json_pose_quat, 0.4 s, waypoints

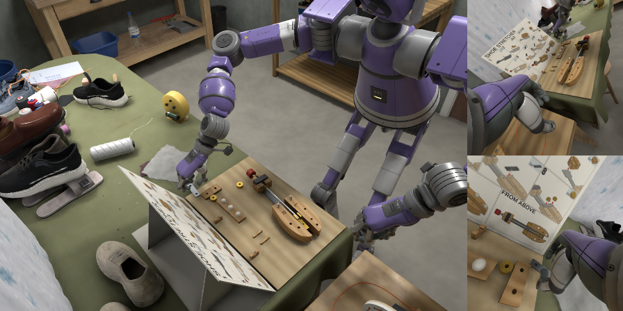R 590 -320 769, 3 -1 -100, 96 -28 4, 13, tips 17 27 106, 17 66 107, 7 43 74, -10 40 66. L 471 213 870, 0 0 -100, -64 76 0, 42, tips 15 -18 124, 24 -75 126, 6 -75 125, -10 -40 66. Base. Camera 1008 325 1595, -50 -53 -68, -67 74 -8
{"right": {"position": [0.590, -0.320, 0.769], "rotation": [0.015, 0.800, 0.599, 0.010], "gripper": 0.013, "thumb": [0.017, 0.027, 0.106], "index": [0.017, 0.066, 0.107], "middle": [0.007, 0.043, 0.074], "ring": [-0.010, 0.040, 0.066]}, "left": {"position": [0.471, 0.213, 0.870], "rotation": [0.002, 0.343, -0.939, 0.001], "gripper": 0.042, "thumb": [0.015, -0.018, 0.124], "index": [0.024, -0.075, 0.126], "middle": [0.006, -0.075, 0.125], "ring": [-0.010, -0.040, 0.066]}, "base": [0.000, 0.000, 0.000]}

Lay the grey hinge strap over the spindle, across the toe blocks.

{"right": {"position": [0.592, -0.320, 0.749], "rotation": [0.007, 0.801, 0.599, 0.006], "thumb": [0.017, 0.028, 0.106], "index": [0.017, 0.066, 0.108]}, "left": {"gripper": 0.043, "thumb": [0.015, -0.017, 0.124], "ring": [-0.010, -0.040, 0.065]}}
